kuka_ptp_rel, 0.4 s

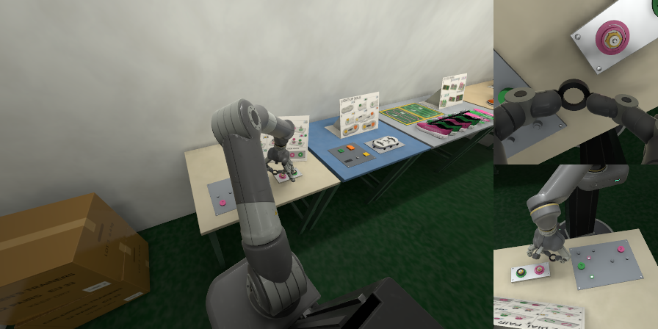R joints 5 41 -49 100 19 66 51, 481 -359 90, 0 1 -100, -73 -68 0, 24, tips 0 -26 158, 30 95 176, 0 21 160, -30 104 173. Torso joints 724. Camera 11 114 777, 62 -37 -70, -52 -86 0

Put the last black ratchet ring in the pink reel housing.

PTP_REL {A1 7.23, A2 5.76, A3 0.08, A4 -8.30, A5 1.26, A6 4.43, A7 2.04}
GRIP(8.9)
